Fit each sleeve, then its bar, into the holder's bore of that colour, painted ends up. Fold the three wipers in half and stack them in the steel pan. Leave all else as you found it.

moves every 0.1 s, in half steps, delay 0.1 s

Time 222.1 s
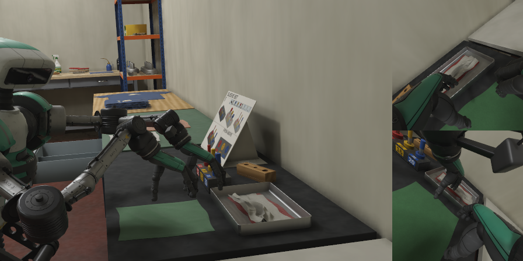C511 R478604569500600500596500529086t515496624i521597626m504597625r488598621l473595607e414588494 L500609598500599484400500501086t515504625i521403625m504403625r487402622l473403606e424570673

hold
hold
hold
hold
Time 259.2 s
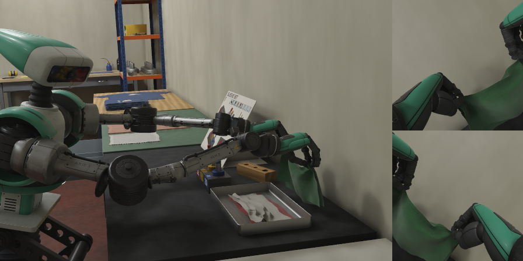C511 R576591583560577522572436527000t514536623i521546624m503545624r487547622l472549609e455582528 L569592631564577501423564498000t520457622i521446627m505460622r487453622l472451609e450571680

R478542491499502502500 L485542494501498502500
R460530488497502510500 L460528493499498510500e491502518
R445524488496502515500 L441520489499498516500e487494530
R439520488494502519500 L432516489499498518500e487492532
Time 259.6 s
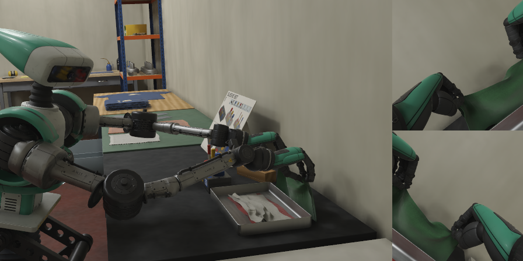C511 R570600581558579520575439526000t514537623i521546624m503545624r487547622l472549609e452589525 L565600629561579502421561497000t520457622i521446627m505460622r487453622l472451609e449575680

R437524488494502521500t506535481 L431520488501498519500
R439524488494500519500 L432524489499498518500
R439528488495500517500 L433528487499500518500
R441530489494500515500 L435530487499500516500
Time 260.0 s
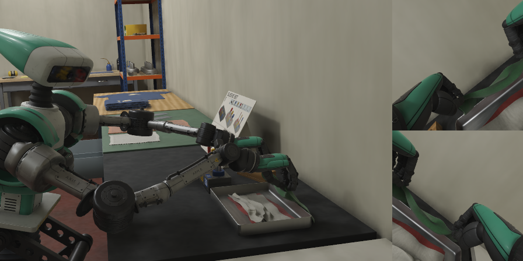C511 R557605578547587516582450528000t514537623i521546624m503545624r487547622l472549609e447594516 L550605627551586503414551495000t520457622i521446627m505460622r487453622l472451609e446575686

R441532489496500515500e479508465 L437530488499500516500e489500518
R445532490496500515500 L439532488499500516500
R451532490496500515500 L445532490499500516500
R457532492494500515500 L451534490499500516500
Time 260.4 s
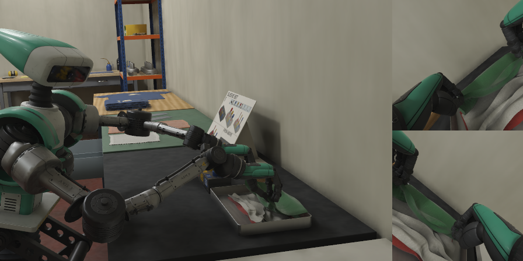C511 R546612576539591513587459529000t514537623i521546624m503545624r487547622l472549609e443596509 L538611624542591502409542495000t520457622i521446627m505460622r487453622l472451609e443576690

R459532492496500515500 L454534493499498516500
R460532493496500515500 L456534493499498518500
R460532493496500515500 L459532492499500516500
R468526495496500513500 L467528492500500515500i497529486
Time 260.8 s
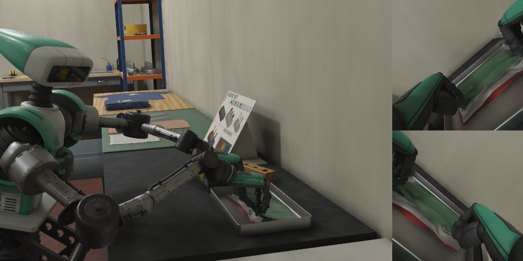C511 R537619574529595510590469530000t514537623i521546624m503545624r487547622l472549609e440598506 L528619623531595501405531494000t520457622i521445627m505460622r487453622l472451609e442578692

R476518495497500510500 L474520495501500511500e499498502
R488508499 L487510496500500506500
hold
R500500500
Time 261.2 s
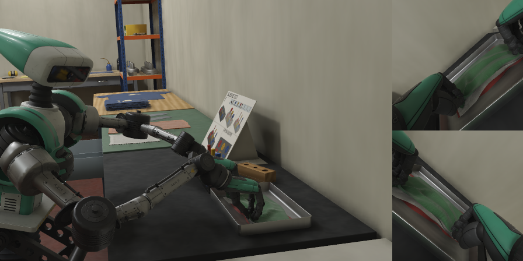C511 R533622574524597508592475530000t514537623i521546624m503545624r487547622l472549609e438599504 L523622622525597502403525494000t520457622i522445627m505461622r487453622l472451609e441578692

hold
hold
R498500499496500505500 L492498500500500508500
R496500499495500511500 L482498497499500518500
R494498498496500513500 L480498496498500522500
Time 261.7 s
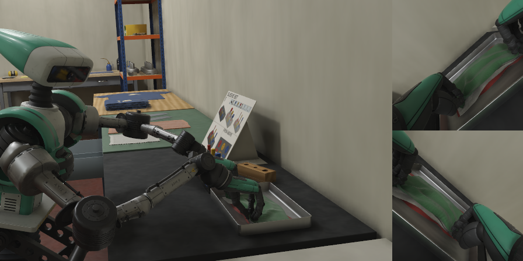C511 R532622573522597507592477531000t514537623i521547624m503545624r487547622l472549609e438599504 L522622622521598501402521494000t520457622i522445627m505461622r487453622l472451609e442578692

R494500500496500513500 L485500496498500522500
R496500499497500510500 L490500497499500516500
R500500500498500506500t505534483 L496500499501500511500t500470483i497528486m500503497
R500498500t504526489i498487493m501497497r500503500l500503500 L502498501t499478490i498521491m500497500r500497500l499497500
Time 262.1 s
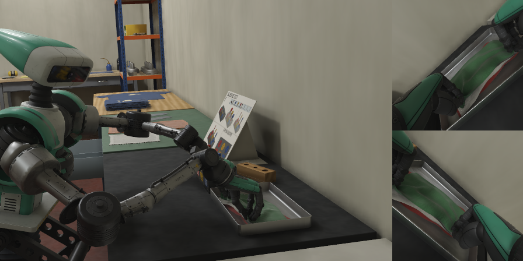C511 R531623573514599504594485531000t514537623i521547624m503545624r487547622l472549609e441597506 L519623621508600500401508494000t520457622i522445627m505461622r487453622l472451609e443577691

Rt502514497i499498498m501503499r500505500l500505500 L506498502t496492498i499509496m499491502r500495500l499495500
Rt501498501i500511501m501512501r500509500l499511501 L508498502t495509502i500495499m499482503r500491500l499488500
R500496500t501499501i499506500m501507500r500506500l500505500 L508498502t495507503i501502498m499487504r500494500l500495500
R500494500t501492501i500510499m501511500r500508500l500505499 L506494502t494514503i500498498m500484503r500491500l501493500
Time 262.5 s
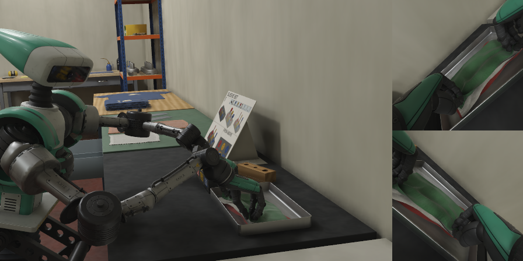C511 R531622573513599504594486531000t515539623i521554625m504554625r487554622l472557610e441597506 L520623621507600501400507494000t518458623i521442626m504448624r487446622l471443609e443576690

R500490500t500488501i500512500m501512500r500511500l499510499 L502492501t498513501i500491499m500487501r500491500l501491500
R498484499t500488500i500512500m500511500r500512500l500512500 L500484500499500498500t500512500i500488500m500489500r500491500l500490500
R494476498t500498500i500501500m500501500r500503500l501505500 L498476499t501500500i500499501m500501500r500499500l500498500
R490464499t500497500i500503500m500503500r500504500l501505500 L494464498500500494500t500501500i500498501m500499500r500496500l500496500
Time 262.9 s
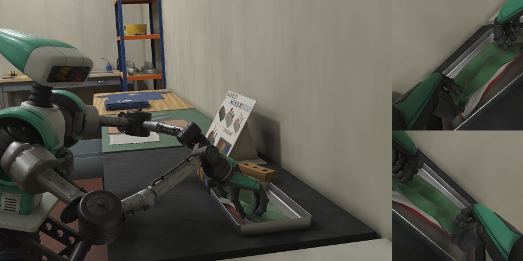C511 R531620573513599504594486531025t515527624i521567625m504567625r487567622l472567609e441596506 L521620621508600500400508494025t515473625i521434625m504433626r487436622l472433609e443576690

R488454499t500497500l500504500 L488456499502500492500t500502500i500498500m500498500r500496500e497480512
R484448497t500493500i500507500m500507500r500507500l500508500 L486448498501500490500t500508500i500492500m500492500r500490500l501491500e497476512
R482448497501500498500t500497500i500502500m500502500r500502500l500502500 L484446497501500490500t500501500i500499500m500500499r500499500l500499500
R483456495501500496500t500495500i500505500m500505500r500505500l500505500 L486456498500500492500t500504500i500496500m500496500r500496500l500496500
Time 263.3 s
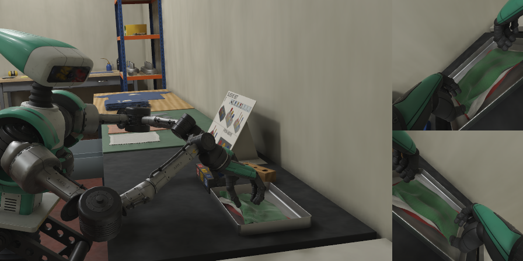C511 R528611573514599504594486531032t515523624i521571625m504571625r487571622l472573609e442594505 L519611621513599501401513494031t515476625i521430626m504430626r487429622l472427610e443572692

R487468496501500496500 L488470499502500494500t500505500i500496500m500495500r500496500l500496500
L494484500m500495500
L498494499
R500500500
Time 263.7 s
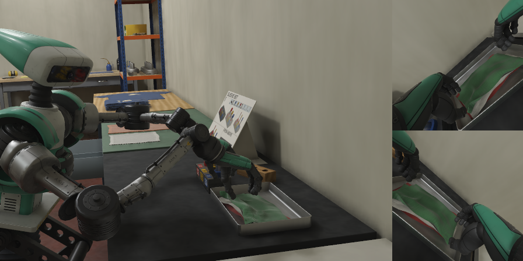C511 R526606572516599505594483531039t515520624i521574625m504574625r487575622l472577609e442592503 L517606621517599501402517494039t515480625i521427626m504426625r487426622l472424610e442571693

hold
hold
R493494496t500494500i500505500m500506500r500506500l500506500 L500500500499500504500t500504500i500496500m500496500r500496500l500496500
R484488491t500488500i500511500m500511500r500511500l500511500 L500502500498500508500t500506500i500493500m500494500r500494500l500494500
R472478481500502500500t500486500i500514500m500514500r500514500l501511500e487490473 L502504501497500516500
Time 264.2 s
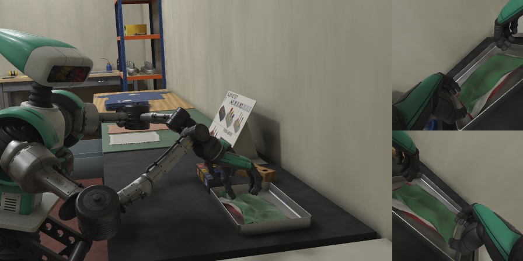C511 R526605572516599505594483531042t515518624i521576625m504576625r487576622l472578609e441592503 L517606621516599501401516494042t515482625i521425626m504425625r487424622l472423610e442571693

R461472476m500509500e483486466 L502504501497500524500
R455466470 L504506501497500530500
R452466471499500502500l500502499 L504508501496500534500
R455466470 L504510501498500537500
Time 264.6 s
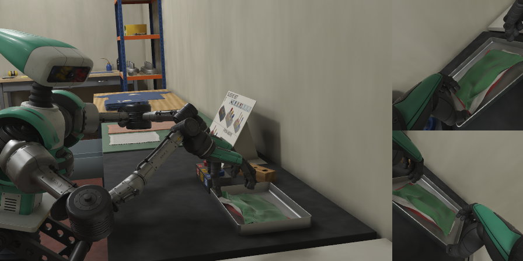C511 R518599567516599505594483530069t515505624i521589625m504589625r487590622l473590609e437589495 L517607621498600499400498493052t515487625i521419626m504420625r487420622l472418610e445570689

R455468470 L504508501498500537500
R455468470499500502500l500500501 L504508501496502536500
R456468473l500501500 L502510501496502536500
R464474479499500502500 L502510501496500534500
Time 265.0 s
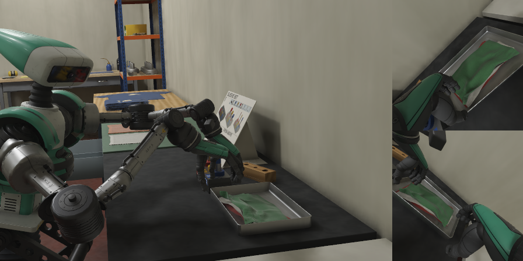C511 R509594561516599505594484530070t515504624i521589625m504589625r487590622l472592608e433587490 L517609621475597497403475494052t515487625i521419626m504420625r487420622l472418610e448569684

R477484487 L502508501496500534500
R490492493 L504508501497500530500
R496498499499500502500 L502510501498500527500e514490465
L498514499499500516500
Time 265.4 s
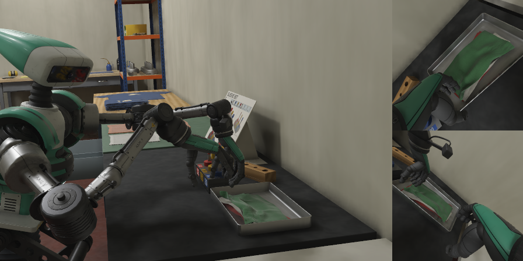C511 R504590558515599504594484530070t515504624i521589625m504589625r487590622l472592608e430586486 L517611621452588494412452496052t515487625i521419626m504420625r487420622l472418610e452569676

R500498500 L492518500
L485522500499500502500
L482522499
L478518496
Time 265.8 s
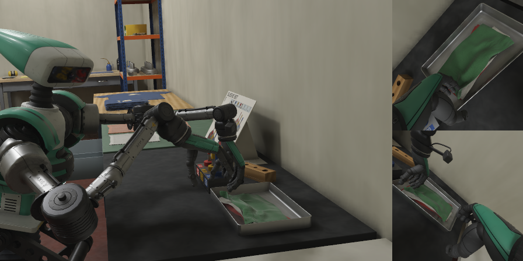C511 R504590558514599504594485530070t515504624i521589625m504589625r487590622l472592608e431586486 L515614621446584494416445496052t515487625i521419626m504420625r487420622l472418610e453569674

L476512495
L476508497
L478506496
L486510498
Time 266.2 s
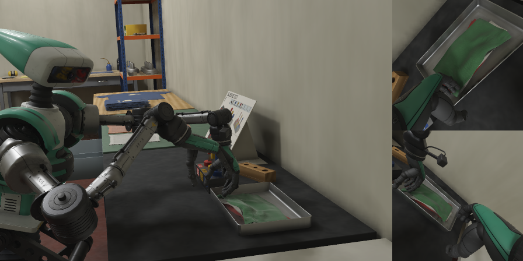C511 R504590558514599504594485530070t515504624i521589625m504589625r487590622l472592608e431586486 L510617620446584494416445496052t515487625i521419626m504420625r487420622l472418610e451572677

L494514498
L500512500
L502508501
L506504502
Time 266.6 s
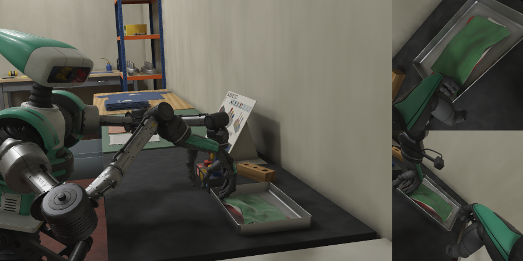C511 R504590558514599504594485530070t515504624i521589625m504589625r487590622l472592608e431586486 L509620620446584494416445496052t515487625i521419626m504420625r487420622l472418610e451573678

L512502501
L520500504m500499500
L524500505
L526500505
